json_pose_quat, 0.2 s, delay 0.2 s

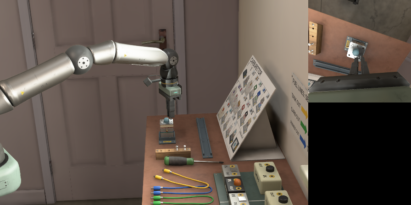R 760 -44 96, 0 0 -100, 21 98 0, 8. Base. Camera -308 -1557 845, 51 78 -35, 82 -56 -5
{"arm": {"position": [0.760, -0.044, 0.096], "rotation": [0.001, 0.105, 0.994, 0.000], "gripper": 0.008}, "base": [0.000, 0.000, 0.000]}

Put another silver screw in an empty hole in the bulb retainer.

{"arm": {"position": [0.760, -0.044, 0.086], "rotation": [0.000, 0.105, 0.994, 0.001], "gripper": 0.005}}
